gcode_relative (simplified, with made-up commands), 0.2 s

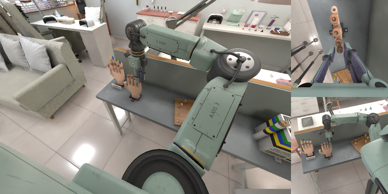R 667 233 179, 0 0 -100, 97 -24 0, 25. Base. Camera 229 28 567, 62 23 -75, 35 -93 0

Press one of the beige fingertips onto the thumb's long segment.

G91 G1 X-0.2 Y-1.1 Z18.8
